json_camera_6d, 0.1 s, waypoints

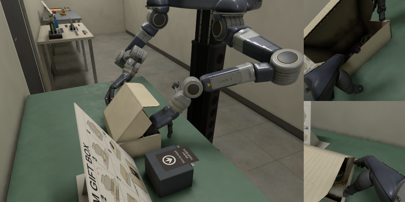R -129 14 950, 19 98 2, -95 18 -26, 89, tips 18 -6 125, 22 99 126, 4 98 126, -13 102 122, -28 101 104. L 28 137 853, 0 88 48, 98 -10 18, 68, tips 15 -5 125, 21 -88 125, 4 -88 126, -12 -89 121, -27 -89 109. Base. Camera 1328, -2 -88 -48
{"right": {"position": [-0.129, 0.014, 0.950], "rotation": [0.257, -0.030, -0.966, -0.949, 0.183, -0.258], "gripper": 0.089, "thumb": [0.018, -0.006, 0.125], "index": [0.022, 0.099, 0.126], "middle": [0.004, 0.098, 0.126], "ring": [-0.013, 0.102, 0.122], "little": [-0.028, 0.101, 0.104]}, "left": {"position": [0.028, 0.137, 0.853], "rotation": [-0.210, -0.465, 0.860, 0.978, -0.100, 0.185], "gripper": 0.068, "thumb": [0.015, -0.005, 0.125], "index": [0.021, -0.088, 0.125], "middle": [0.004, -0.088, 0.126], "ring": [-0.012, -0.089, 0.121], "little": [-0.027, -0.089, 0.109]}, "base": [0.000, 0.000, 0.000]}

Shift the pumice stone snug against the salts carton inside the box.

{"right": {"position": [-0.128, 0.022, 0.954], "rotation": [0.264, -0.019, -0.964, -0.948, 0.178, -0.263], "gripper": 0.076, "thumb": [0.015, 0.004, 0.127], "index": [0.021, 0.098, 0.127], "middle": [0.004, 0.098, 0.126], "ring": [-0.013, 0.101, 0.122], "little": [-0.028, 0.101, 0.104]}, "left": {"position": [0.010, 0.142, 0.854], "rotation": [-0.069, -0.476, 0.876, 0.998, -0.031, 0.062], "gripper": 0.067, "thumb": [0.015, -0.005, 0.125], "index": [0.021, -0.089, 0.126], "middle": [0.004, -0.088, 0.126], "ring": [-0.012, -0.089, 0.122], "little": [-0.028, -0.091, 0.108]}, "base": [0.000, 0.000, 0.000]}
